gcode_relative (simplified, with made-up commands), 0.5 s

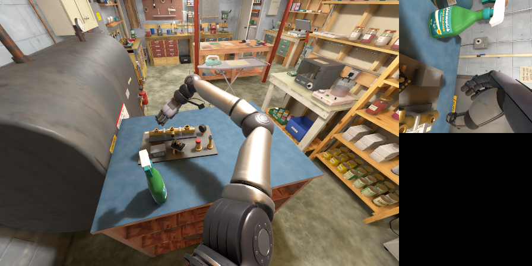R 487 -408 189, 52 -2 -86, 4 100 1, 44, tips 13 12 105, 18 67 105, 3 69 105, -10 69 102. Base. Head -57 43. Camera 97 -70 577, 39 -61 -69, -84 -54 0

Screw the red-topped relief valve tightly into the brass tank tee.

G91 G1 X-82.0 Y-39.4 Z-52.2 A0.8 B19.5 C-0.5 S42.3
M100 (thumb) 0.2 -4.5 -0.5
M100 (index) 0.0 2.9 -0.4
M100 (middle) 0.0 0.6 0.0
